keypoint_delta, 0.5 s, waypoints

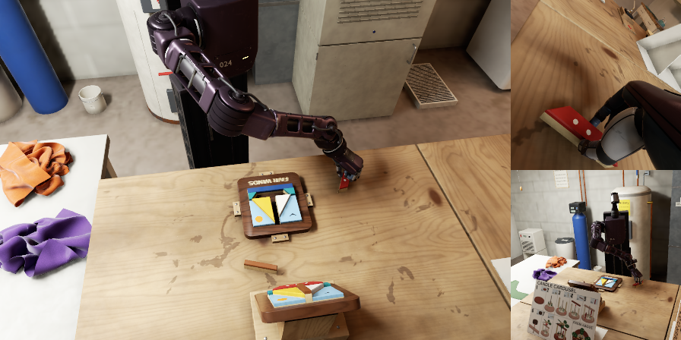R 269 845 662, 0 100 0, 95 0 -32, 10, tips 13 22 104, 13 53 105, 5 37 62, -8 34 55, -18 33 50. Base. Camera 874, 0 78 63, 100 0 0

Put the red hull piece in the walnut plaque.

R497471499509499496491500504t501517495i502485494m500500495r500500496l501500497 B500500500
